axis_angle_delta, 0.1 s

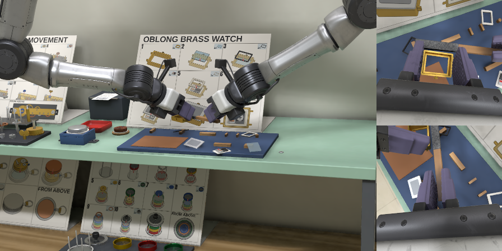R 259 -76 937, 38 72 -58, 89 -46 1, 11. L 281 18 936, 70 -41 -59, -50 -86 0, 45. Base. Camera -1285 -562 1331, 91 33 -25, 33 -94 -5

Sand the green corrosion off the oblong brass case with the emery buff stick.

right position: -1.6 -1.2 0.0; rotation: 0.84 -0.55 0.00 0.5; gripper: 0.0
left position: 0.1 0.0 0.0; rotation: -0.72 -0.58 -0.39 0.1; gripper: 3.5
base: 0.0 0.0 0.0
